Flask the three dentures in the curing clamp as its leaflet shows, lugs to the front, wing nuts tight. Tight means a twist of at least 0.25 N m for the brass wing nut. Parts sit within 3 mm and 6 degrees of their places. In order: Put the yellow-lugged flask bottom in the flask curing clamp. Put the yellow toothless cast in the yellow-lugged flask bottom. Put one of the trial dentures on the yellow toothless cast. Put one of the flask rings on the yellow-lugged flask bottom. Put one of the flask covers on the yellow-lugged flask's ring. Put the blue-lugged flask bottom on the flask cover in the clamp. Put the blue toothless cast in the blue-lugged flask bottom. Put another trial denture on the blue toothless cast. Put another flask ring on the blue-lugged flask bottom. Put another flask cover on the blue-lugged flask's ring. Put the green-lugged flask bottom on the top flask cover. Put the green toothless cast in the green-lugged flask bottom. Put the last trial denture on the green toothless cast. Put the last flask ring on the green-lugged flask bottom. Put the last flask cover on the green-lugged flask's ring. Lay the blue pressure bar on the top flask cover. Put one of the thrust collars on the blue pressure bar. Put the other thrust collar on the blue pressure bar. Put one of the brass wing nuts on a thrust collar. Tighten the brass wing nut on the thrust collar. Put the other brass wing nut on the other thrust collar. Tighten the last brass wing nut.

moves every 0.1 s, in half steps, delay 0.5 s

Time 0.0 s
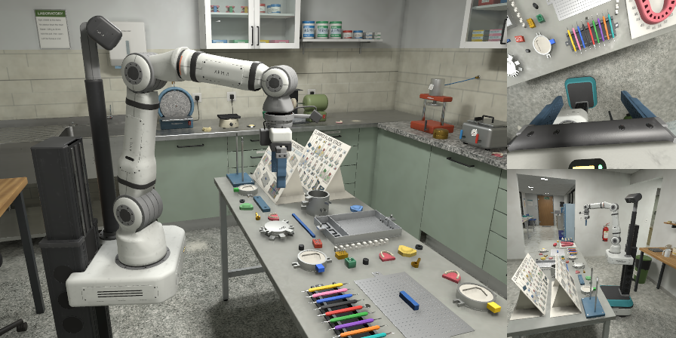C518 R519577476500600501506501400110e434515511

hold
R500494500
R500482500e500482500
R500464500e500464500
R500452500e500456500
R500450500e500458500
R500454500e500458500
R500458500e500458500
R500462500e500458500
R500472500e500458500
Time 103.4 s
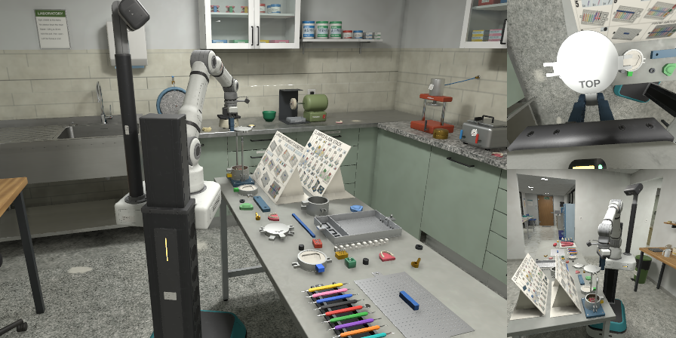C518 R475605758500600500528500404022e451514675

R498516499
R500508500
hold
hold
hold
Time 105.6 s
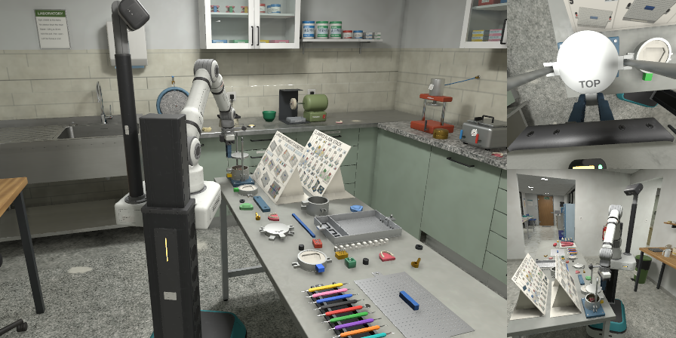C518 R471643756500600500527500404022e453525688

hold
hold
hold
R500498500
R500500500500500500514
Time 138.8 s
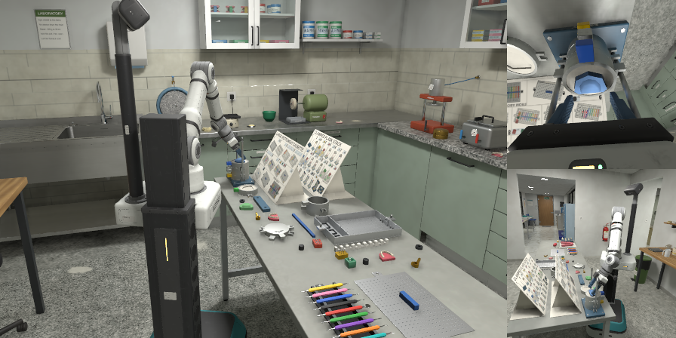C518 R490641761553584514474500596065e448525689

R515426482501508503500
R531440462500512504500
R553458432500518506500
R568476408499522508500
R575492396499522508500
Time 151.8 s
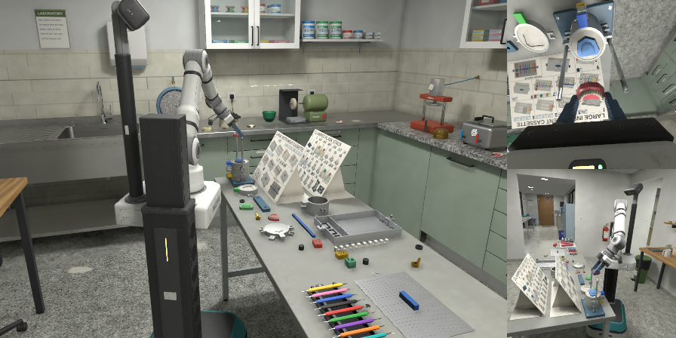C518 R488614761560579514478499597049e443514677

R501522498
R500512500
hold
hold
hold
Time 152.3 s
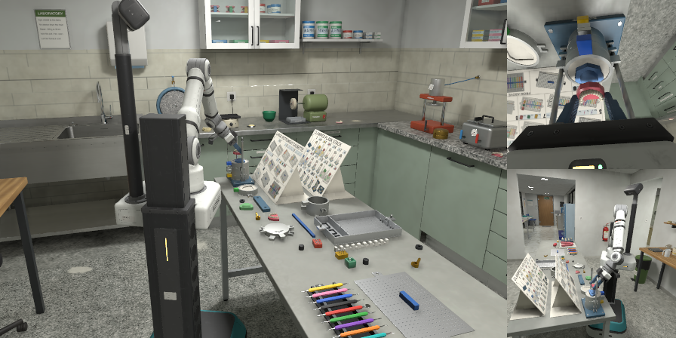C518 R488637761561578517473500596049e444524688

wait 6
R499500497
hold
hold
R500498500
hold
R503500499
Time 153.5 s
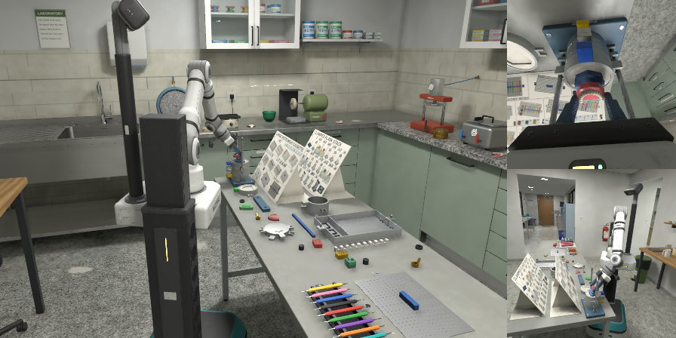C518 R488640761561578517473500596049e445525690

R512508502
R520516503
R516518504
R506516502
R500512500
R501510498
R501506498
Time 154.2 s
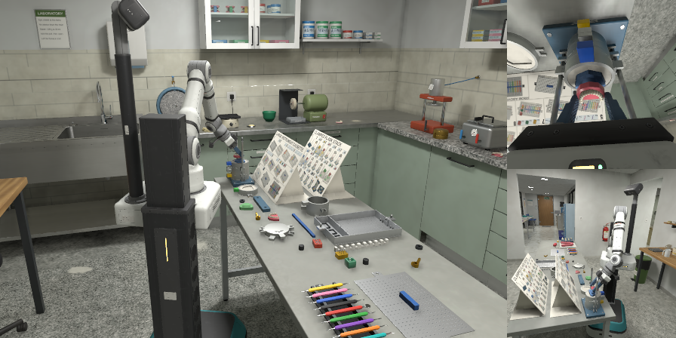C518 R489640761561578517473500596049e445526690

hold
R500500500
hold
hold
hold
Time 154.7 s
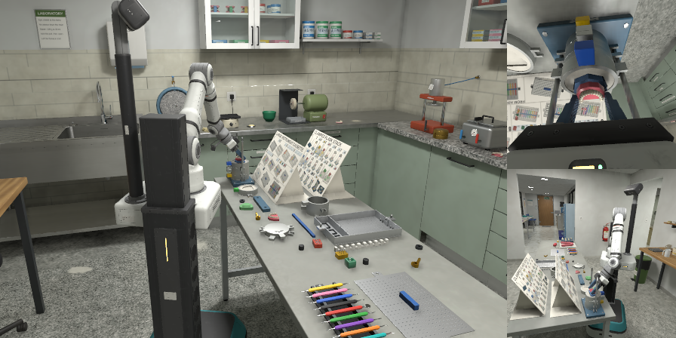C518 R491645761561578517473500596049e446528692

R500500500500500500513
hold
hold
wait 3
R498496499
R496476499
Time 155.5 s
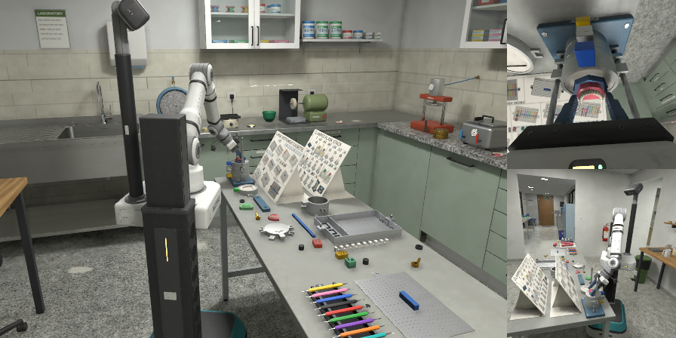C518 R491645761561578517473500596057e446528692

R489458496502502501500
R472460490511514506500
R453472483517526513500
R440482467522534517500
R441488446525540518500
R458492423528548521500
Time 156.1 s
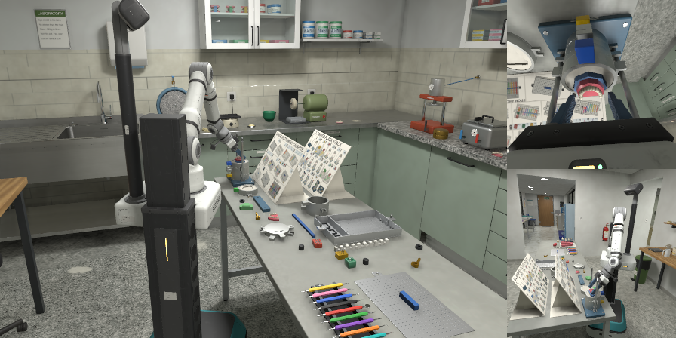C518 R490642761561578517473500596062e446527691

R483500406530552524500
R513506396530556524500
R534512391527558525500
R551514391527562525500
R564516396527566525500
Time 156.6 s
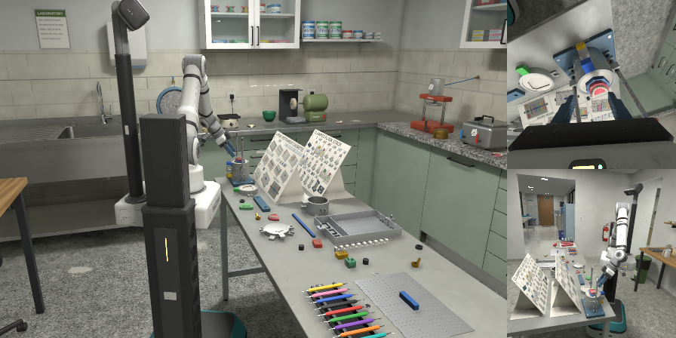C518 R477636752555582516502480598062e441519683

R572518399525566524500
R577518403523566524500
R580518406521568523500
R583518407520568520500
R586520410516566519500
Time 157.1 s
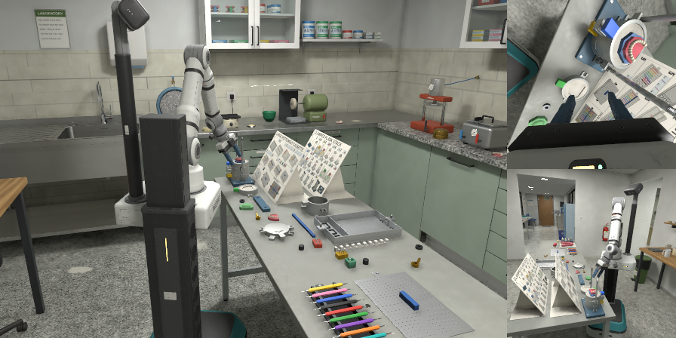C518 R485638724543589512557462573062e446509668

R588520413514566520500
R591518416512566519500
R593518417511566517500
R593518417509566516500
R592518419506566517500
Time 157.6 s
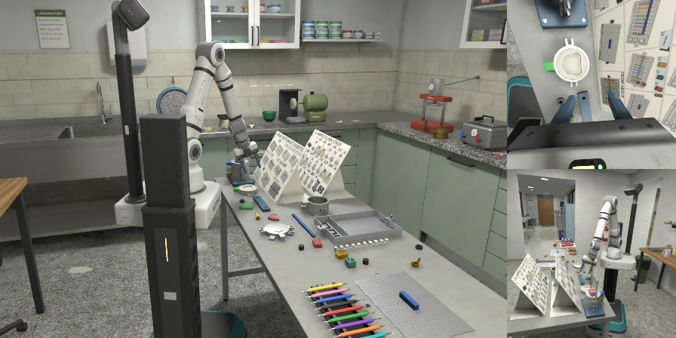C518 R506643699530595509594469516062e461507658

R593520421505566517500
R592520425503564514500
R588518428501560513500
R584518433502558511538
R583518437500554511500
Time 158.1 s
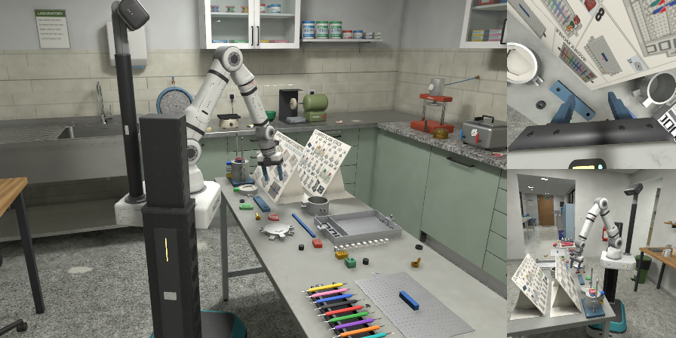C518 R531649677517598505588487455062e479510649

R577518443498550510500
R558514458497538508500
R536510473499524504500
R516504487499510502500
hold
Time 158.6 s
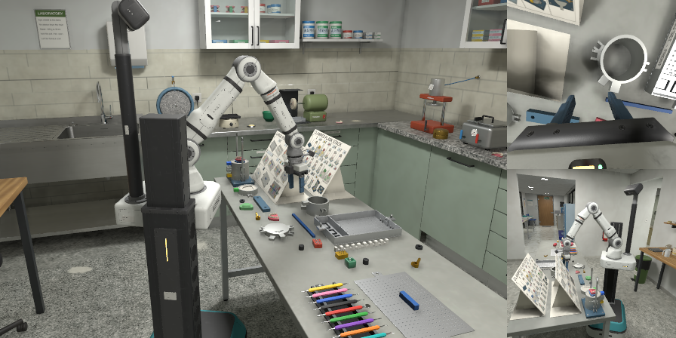C518 R555654658505600502550499414062e497520641

R502500501
hold
hold
hold
R482514496500500500460
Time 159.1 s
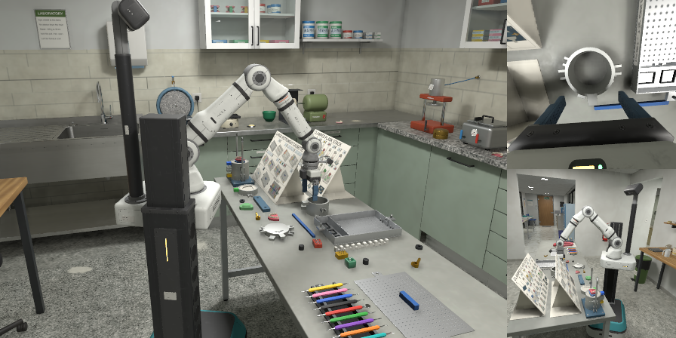C518 R566657650500600500528500404100e507527636

R469530493500500500460
R476540495500500500460
R492542499
R500538500500500500460
R503526499500500500460
R500512500500500500462
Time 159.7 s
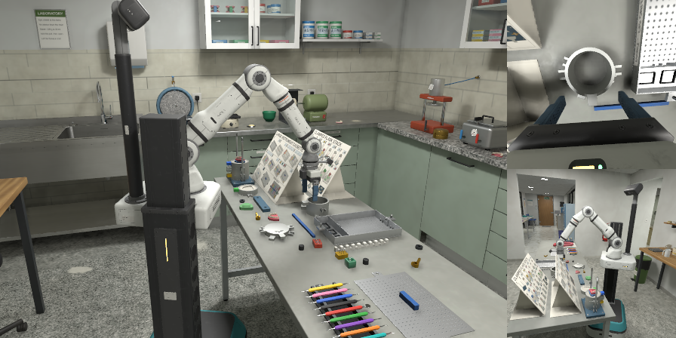C518 R565658649500600500528500404100e507527636

R500504500
hold
R500500500500500500460
R500498500500500500463
hold
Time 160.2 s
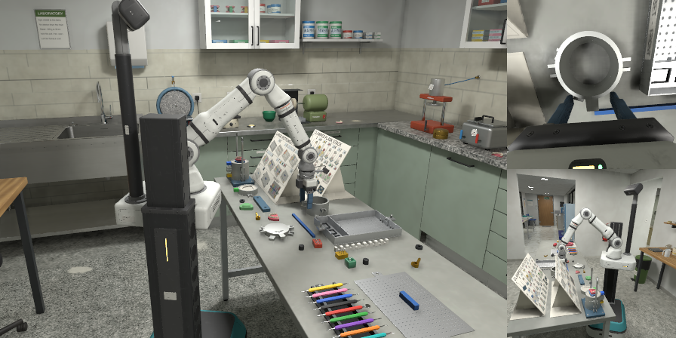C518 R562667649500600500528500404064e511532637

hold
R500500500
hold
hold
R500474500
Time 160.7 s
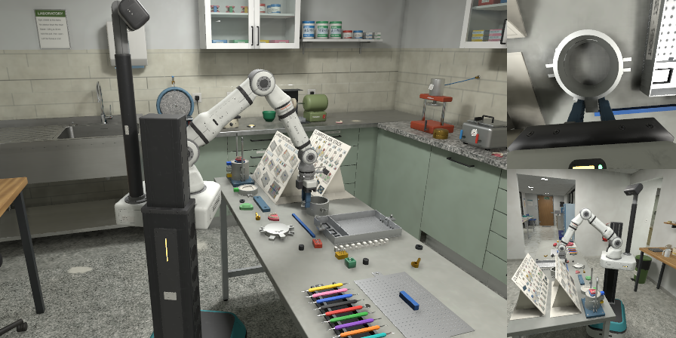C518 R562668649500600500528500404022e512532637

R498448499
R487430495
R473424492
R449414498
R426406509
R413406527
R411412546
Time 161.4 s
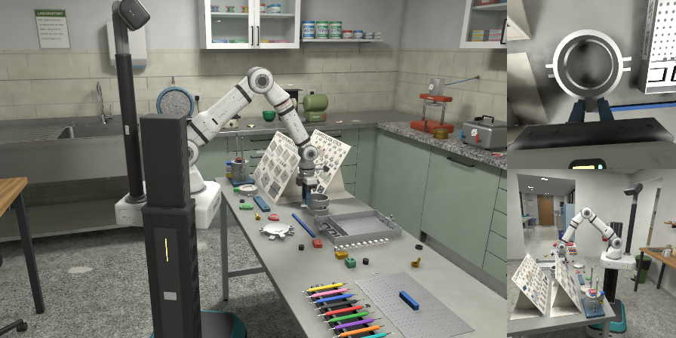C518 R562663649500600500528500404022e509529636

R413422562
R413428572
R416436584
R419442592
R423448599
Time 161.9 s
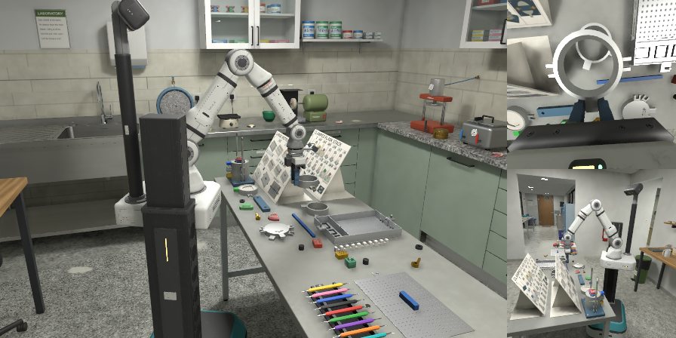C518 R547640650500600500528500404022e488511634

R425454604
R428458608
R430462613
R434466616
R435470619
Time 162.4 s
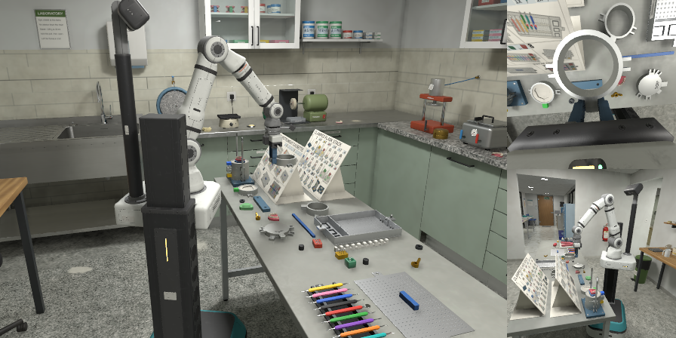C518 R524622670500600500528500404022e464501635

R437474619
R440476621
R442480621
R444484622
R447486619503500499500
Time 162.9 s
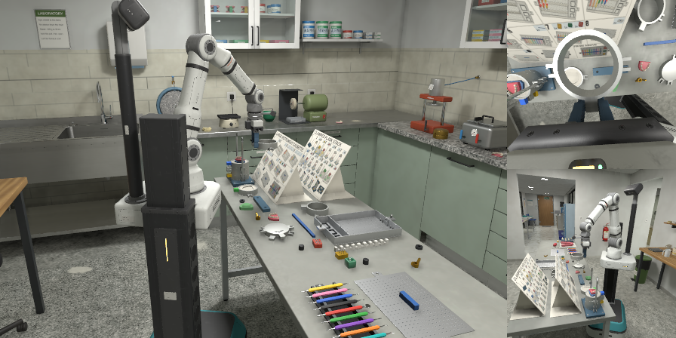C518 R504611698500600499528499404022e454499640

R451490614
R455494609
R458498602
R470500574
R484502543
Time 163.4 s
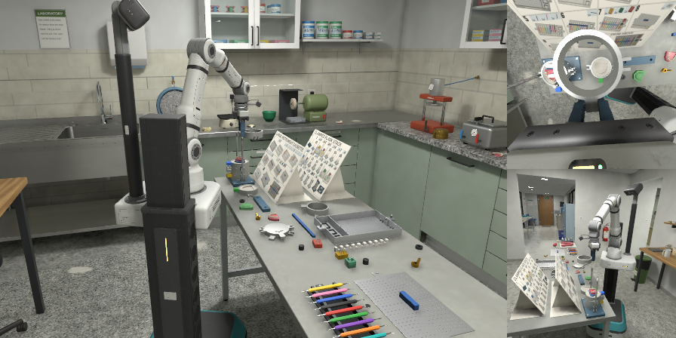C518 R488605729500600499528499404022e453504655

R492500521
R496500511
hold
hold
hold
